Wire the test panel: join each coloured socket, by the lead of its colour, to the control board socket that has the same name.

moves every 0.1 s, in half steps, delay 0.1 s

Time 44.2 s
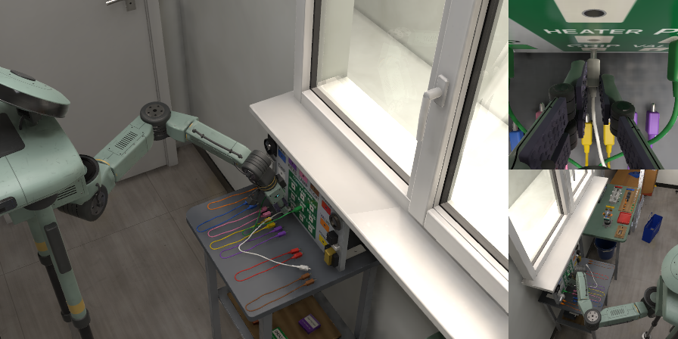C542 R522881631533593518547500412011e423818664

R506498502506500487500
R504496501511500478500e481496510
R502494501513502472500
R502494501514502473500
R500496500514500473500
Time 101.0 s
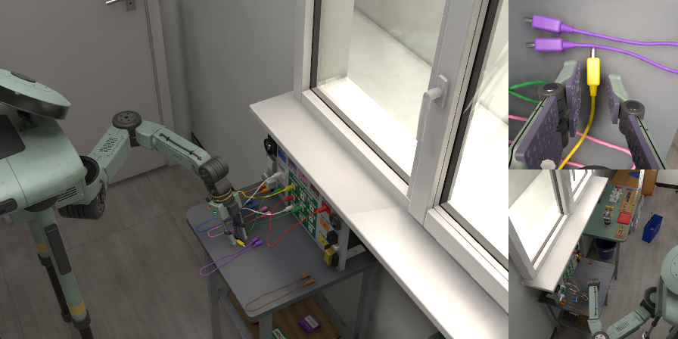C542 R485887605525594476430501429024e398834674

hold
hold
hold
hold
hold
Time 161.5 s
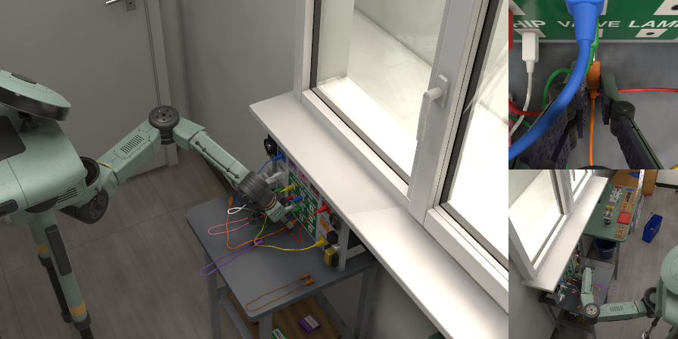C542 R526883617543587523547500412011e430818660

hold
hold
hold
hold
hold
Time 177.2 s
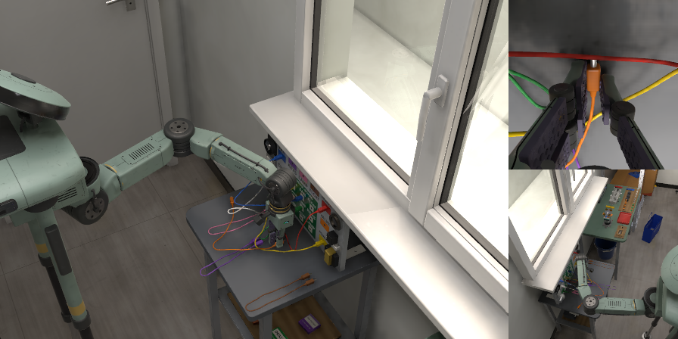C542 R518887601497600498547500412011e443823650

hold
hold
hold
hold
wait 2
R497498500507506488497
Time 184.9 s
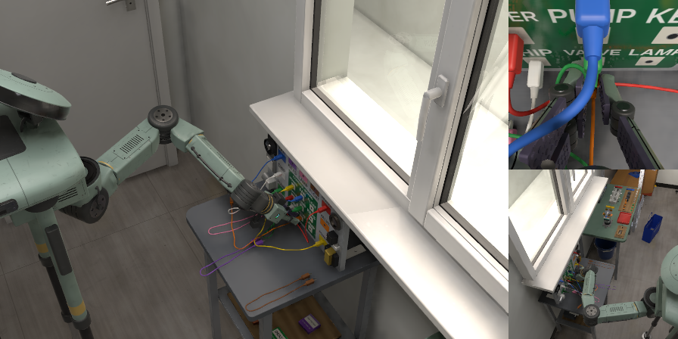C542 R530882620558575531547500412011e429819661

hold
hold
hold
R500500503
hold
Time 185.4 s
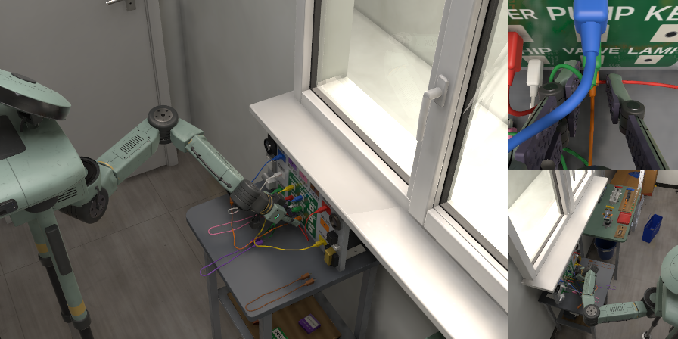C542 R530882619558575531547500412024e429819661

hold
hold
R476482488500500500496e492482504
R451462475e485470506
R431442464e477462509
R423434465e470456511
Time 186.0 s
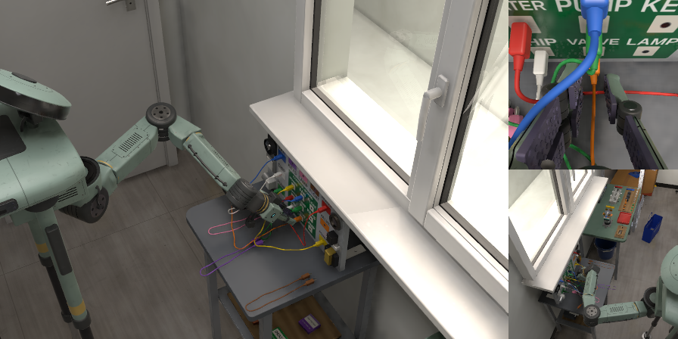C542 R525878617558575531547500412020e427816662

R422426472e465450510
R427422481499496502500e464450509
R441430493498486506500e479454501
R457442501494476511500
R470452509493468512500
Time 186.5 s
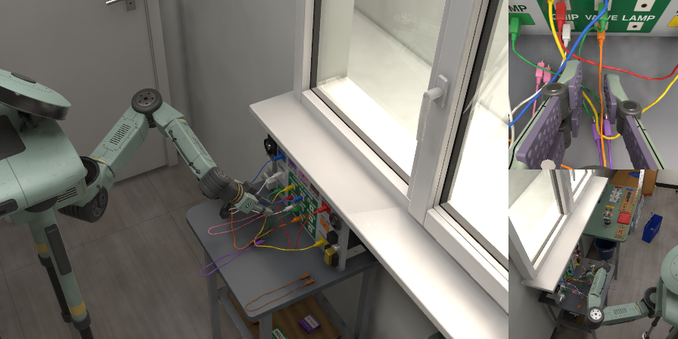C542 R507860611556576533550500413020e419804664

R474454512491464511500
R477456515491464511500
R480456517490464512500
R482458522490462512500e506474487
R482460524490462510500e500474490
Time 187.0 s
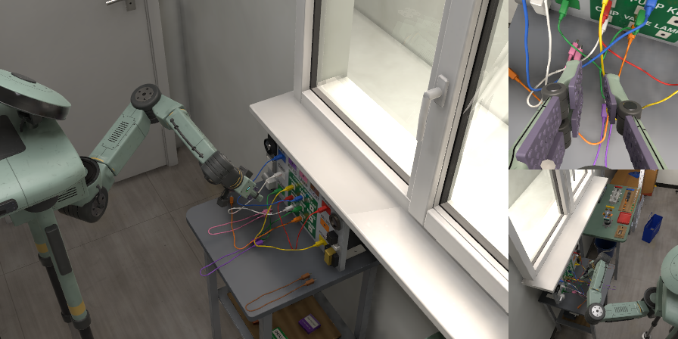C542 R500848614537584540573500432020e421798661

R480466527489464507500
R478472533489466507500
R475484539489464507500
R474494541488464505500
R474508541486464504500
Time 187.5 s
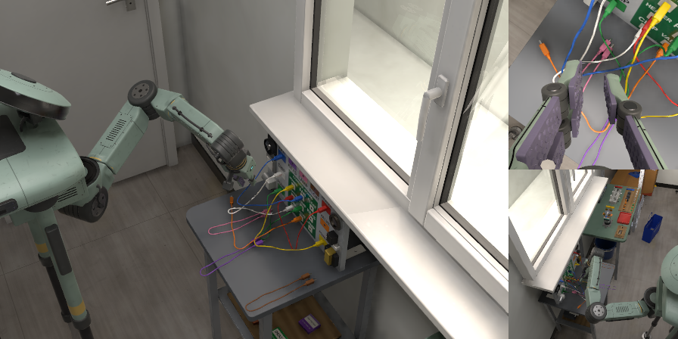C542 R494840622518590540591500459020e419795661

R474518541486464504500e474508515
R474526538486464504500e470494511
R478528533487464503500e468488510
R477530531486464501500e471500513
R479534532486464501500e473516517
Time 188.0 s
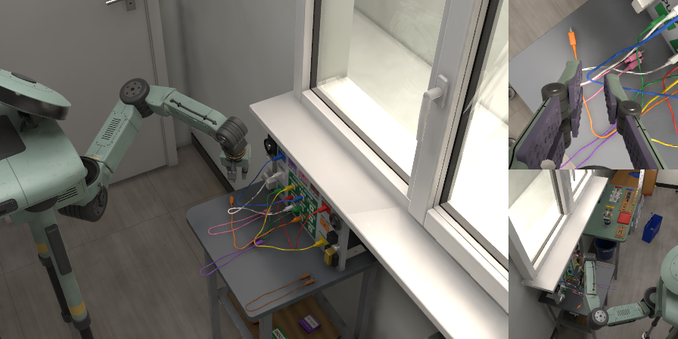C542 R487845632503595532600500491020e412795664

R480536530484464500500e475524518
R484536526486466499500
R489524517493478499500
hold
R500500500500500500500
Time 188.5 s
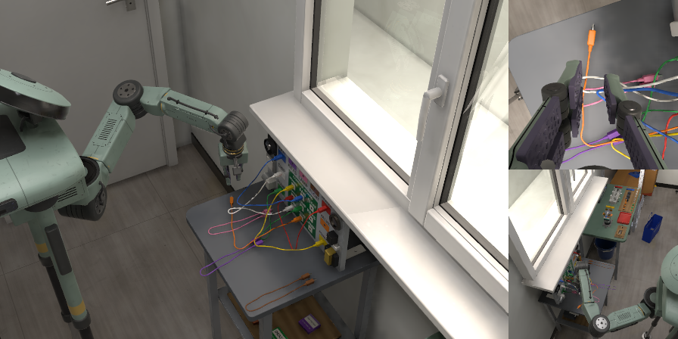C542 R483853638496598520598500519020e406800668

hold
R499506502500502500503
R496536507504510501500
R493570515507520501500
R491592521510526500500e486538514
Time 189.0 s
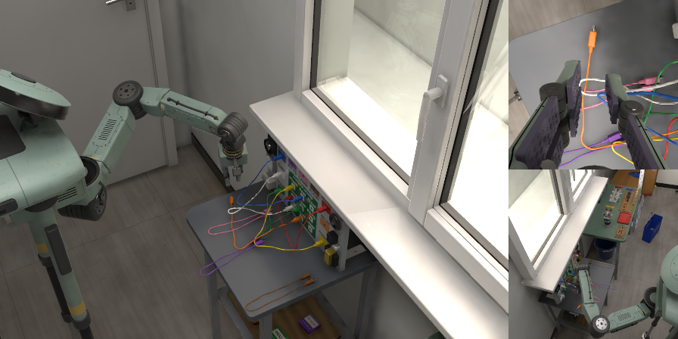C542 R483855639496598522599500517023e406801669

R491596524510528500500e484536513
R491594521508526499500e485538511
R492592519508524499500e485538511
R496572515506514499500e495532506
R498556512503506500500e495528506
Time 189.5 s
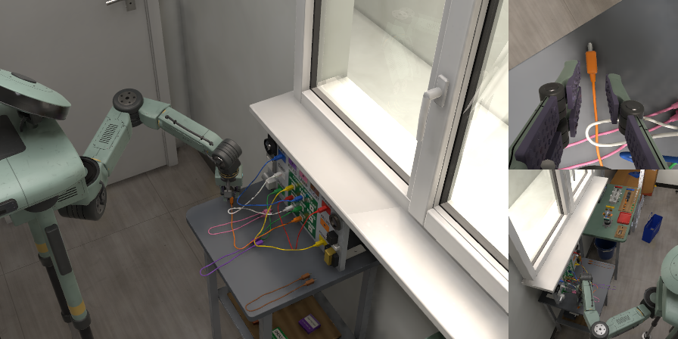C542 R480880644502595530600500494023e402811672

R499532507e497516503
hold
hold
hold
R500502500500500500477
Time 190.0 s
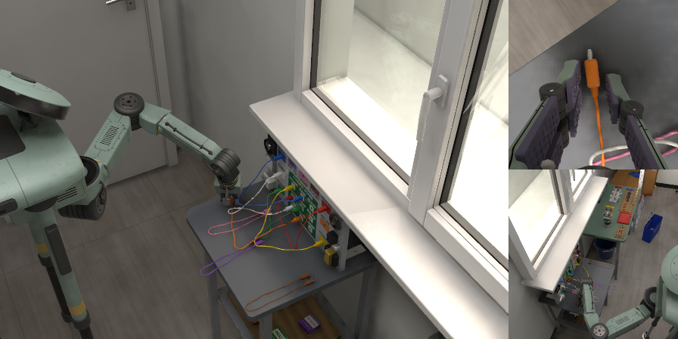C542 R480887646502595531600500492023e402815673

hold
hold
hold
hold
hold
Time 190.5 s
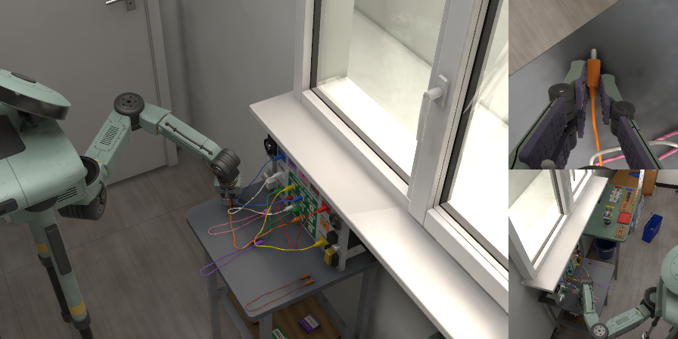C542 R480887646502595531600500491012e402815673

hold
hold
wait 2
R474490491500510500500
R448476481500518500500
R437462463501528498500e445472507
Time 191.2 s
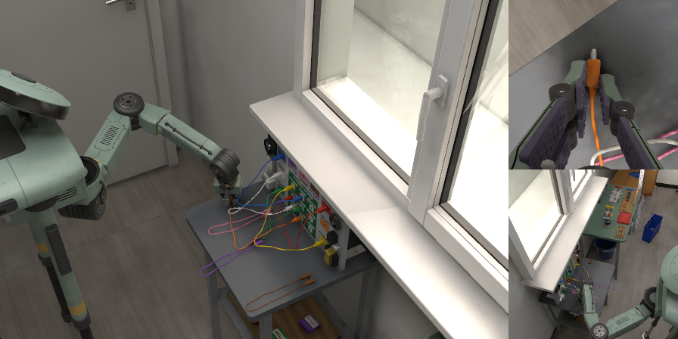C542 R478887645503595531599500489011e400815673

R441456446503534500500e456464503
R453456435504538501500
R468458429504538501500
R489458416503540500500
R511458408503538500500e554472485
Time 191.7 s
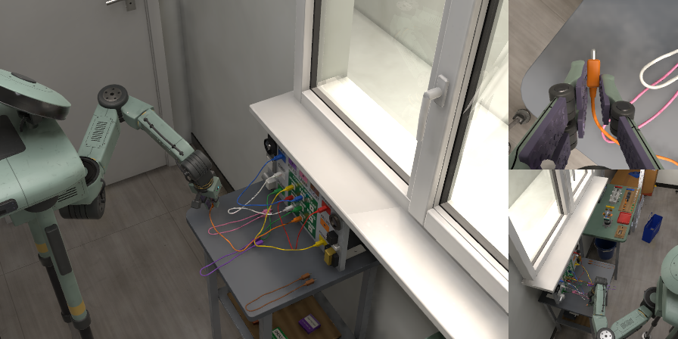C542 R465876631514594531592500460011e391807673

R533460400503538500500e583472475
R546464400501536498500e592478467
R554466400501536498500e597482461
R560468402500534497500e595484454
R571472411500530497500e590486450
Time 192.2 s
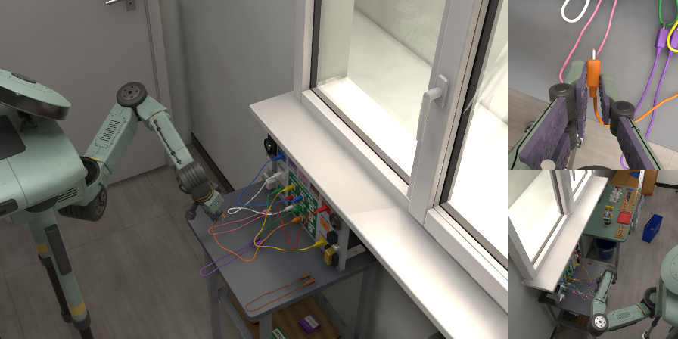C542 R473866607524593527574501433011e411801667

R579476420501524496500
R586480431501520496500
R590484442501516496500
R595488451501512498500e565500447
R595490457503510497500e557498446
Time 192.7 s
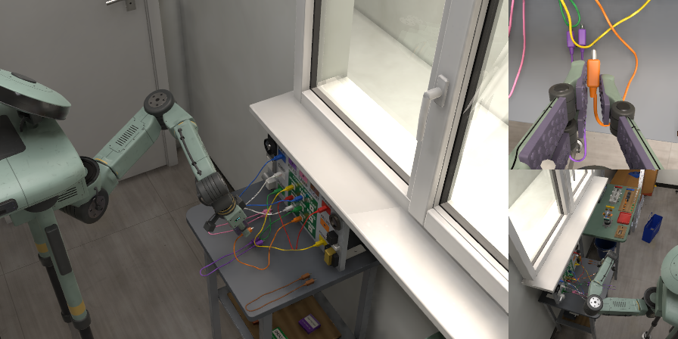C542 R494860587531592522558500419011e433799653

R597488458501510496500e553504448
R596490460501510496500e550506445
R596492462501508496500e547506446
R595494470501508496500e542508449
R590498494501508496500e529512465
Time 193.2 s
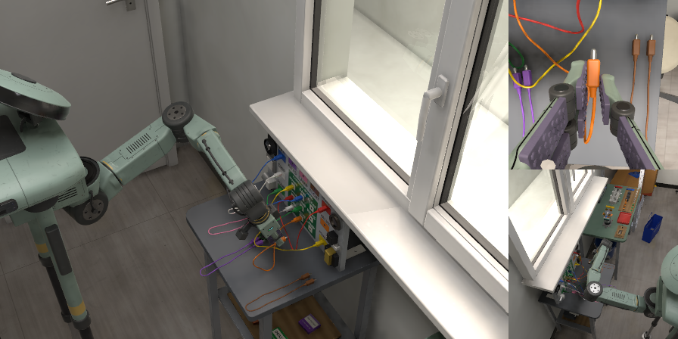C542 R519857576534592521551501414011e448800638

R580504522500506497500e516516484
R563508547e502516504
R548510558e494516516
R537512562e491514521
R528512554e490510518
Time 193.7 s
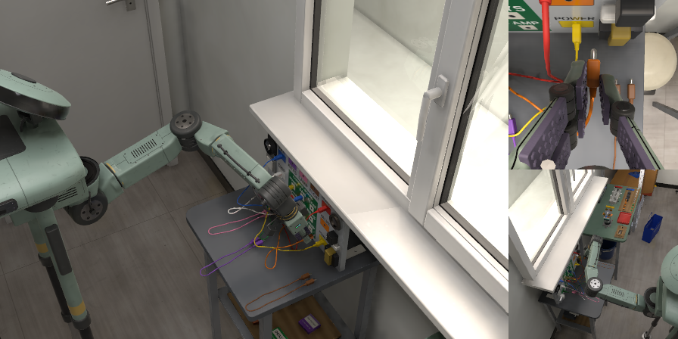C542 R537858581536591520547500412011e452803634

R516508534
hold
hold
hold
hold
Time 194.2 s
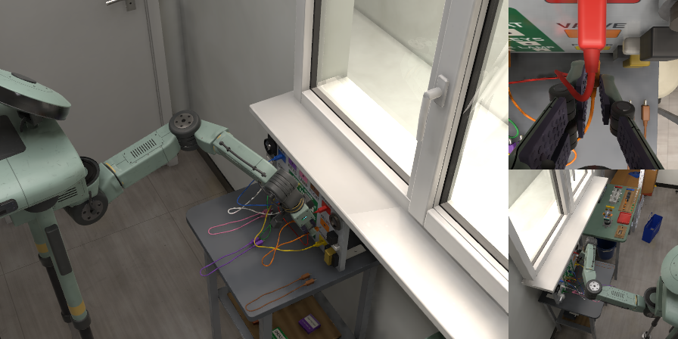C542 R541860589537591520547500412011e451805637

hold
hold
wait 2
R507500504
R514502509
R514502509
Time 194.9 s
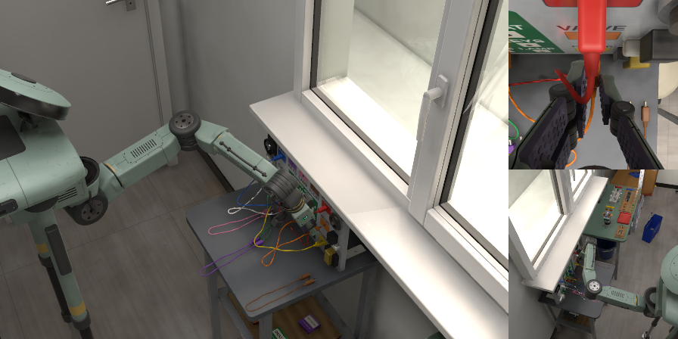C542 R542860589536591520547500412011e451805636

R511500506
R509498505
R507500504
R507502504
R506500502501502498500
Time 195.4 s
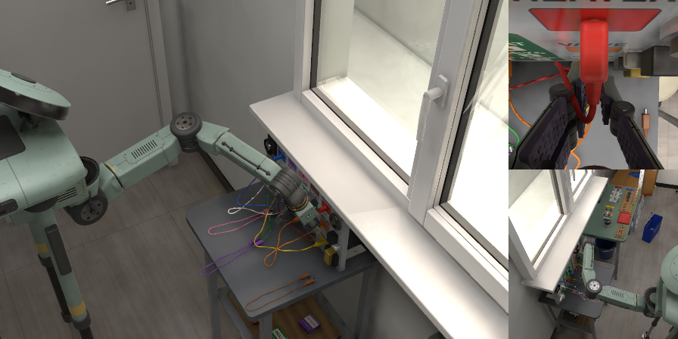C542 R544860591536591520548500412011e452806636

R504498501506502489500
R503494500509500479500
R503492500510500475500
R503490500512502473500e488484511
R500490500513502475500e488480508
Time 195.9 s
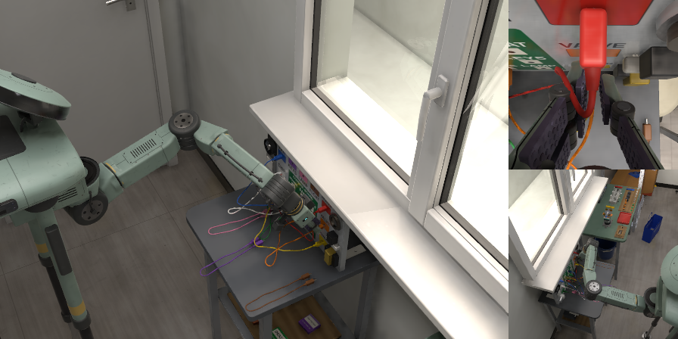C542 R545860591547585525547500412011e451805637

R503490500513500475500
R504496501508500484500
R510498503
R513502506
R516504508
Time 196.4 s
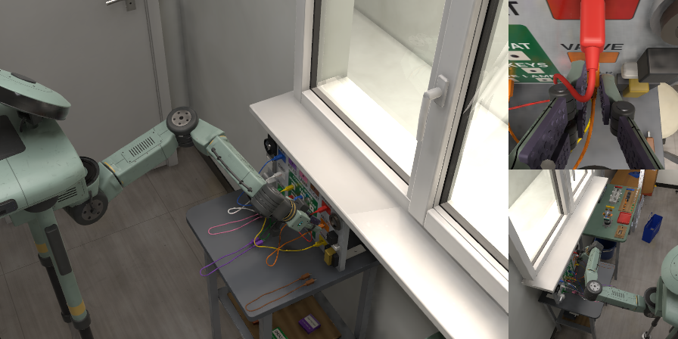C542 R545859591557576531547500412011e449803638

R520504511
R518504510
R516504508
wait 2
R511504506
R506502502
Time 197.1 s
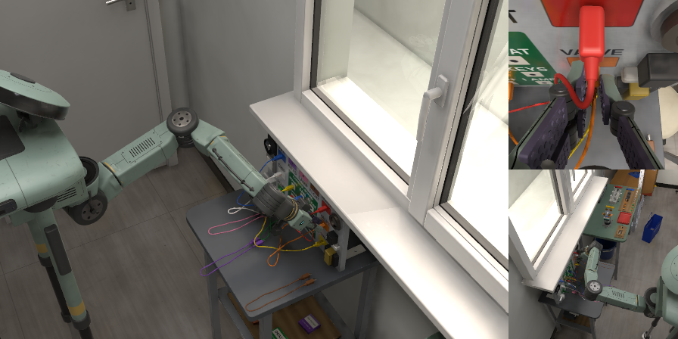C542 R546859591557577531547501412011e450804638

R502502501
R498500499
R498500499
R498500499
hold
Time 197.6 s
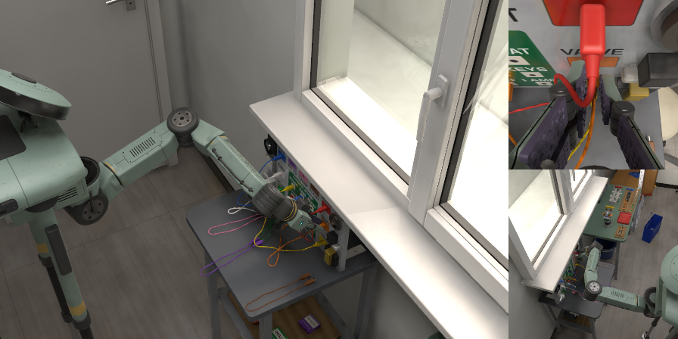C542 R546860591558576531547500412011e449804638

hold
R498500499500500500513
hold
hold
hold
hold
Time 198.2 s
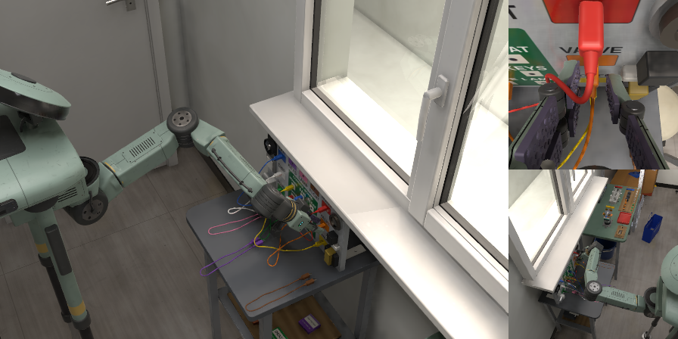C542 R545860591558576531547500412024e449804638

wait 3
R482476490500500500488e493482502
R461452481e485462503
R444432474e479458506
R434430474e484484513
R423434478e479488519
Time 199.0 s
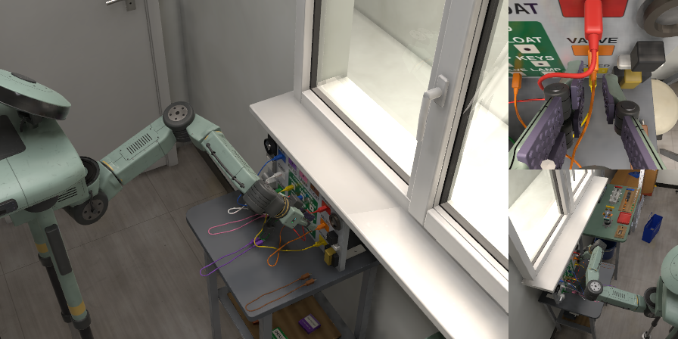C542 R538851588558575531547500412013e447798639

R412444487e470478524
R404472503495500509500e459484537
R404500519492500519500e456500547
R409530534487502528500e453520554
R415544544483502533500e449532559
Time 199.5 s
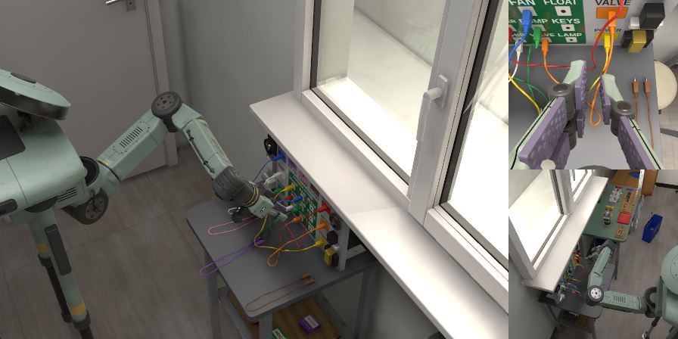C542 R516841586554579528546500411012e438795647

R423552553482502534500e446542559
R430554556485502534500e441534555
R435558563484502536500e438530550
R438556566484502536500e439536546
R441556571484502536500e442546543
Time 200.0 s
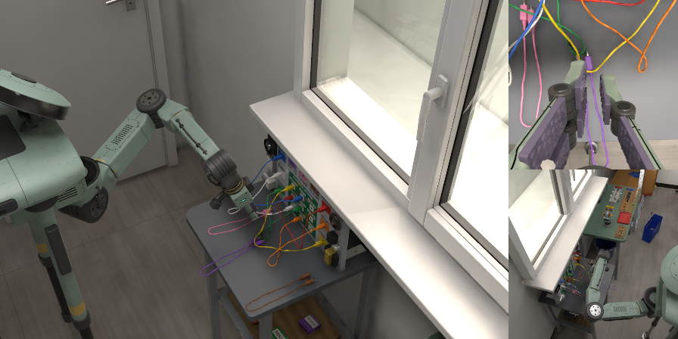C542 R496854599530594515544500410012e423803661

R447556570485502534500e447548536
R456550565486502530500e457544527
R464544556488502527500e466532519
R478526533493502518500e481518510
R493508512
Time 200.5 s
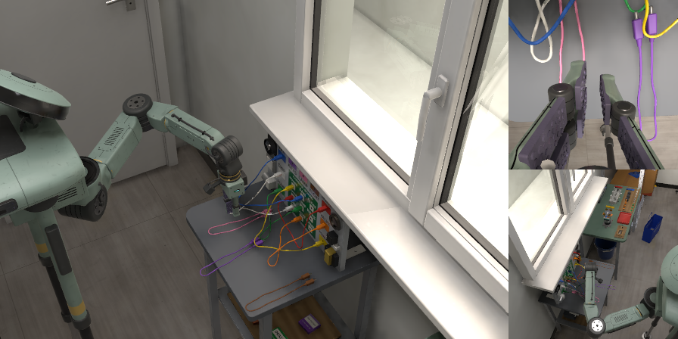C542 R484867616503600501543499410012e410814670

hold
hold
R500532500501502498500
R499566502501506498500
R500582500500508500500
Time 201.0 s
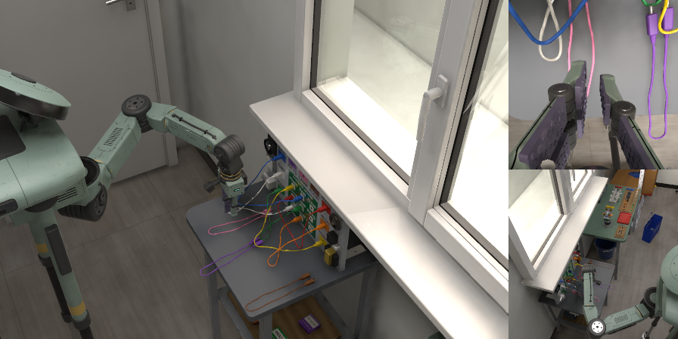C542 R483870617500600500542500409012e410816670

R500576500500506500500e502536501
R500564500500504500500e499524502
R499550502
R500528500
hold
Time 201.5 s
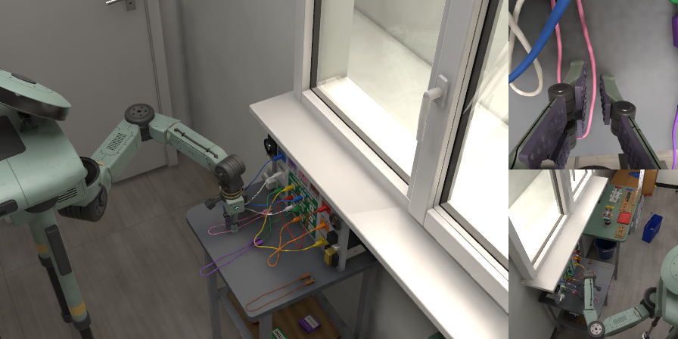C542 R482888617500600500537500407012e410825671

hold
hold
R500504500500500500494
R500504500500500500494
R500504500500500500489
hold
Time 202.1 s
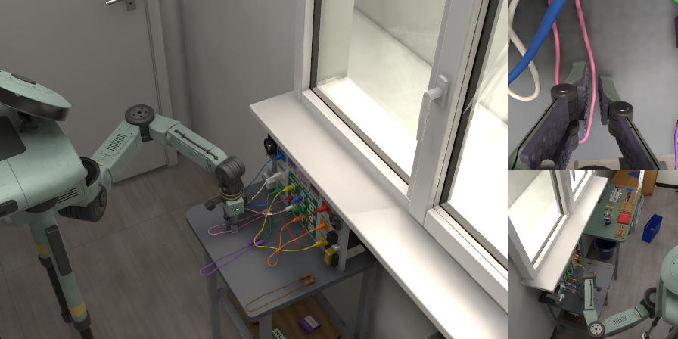C542 R482889617500600500537500407006e410825671

hold
hold
hold
hold
R485500490
